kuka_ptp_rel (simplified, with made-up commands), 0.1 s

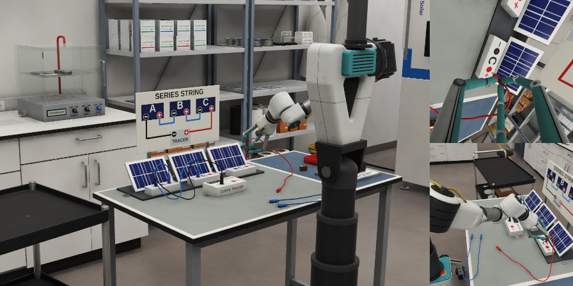R joints 79 62 -115 102 22 -43 92, 697 -381 115, 67 -10 -73, 72 -15 68, 8, tips 0 -16 199, 7 2 199, -8 3 199. Torso joints 467. Base. Camera -960 1460 687, 69 -69 -22, -70 -71 1

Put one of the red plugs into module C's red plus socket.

PTP_REL {A1 -0.48, A2 -0.34, A3 0.14, A4 -0.64, A5 -0.32, A6 0.30, A7 0.27}
GRIP(5.2)
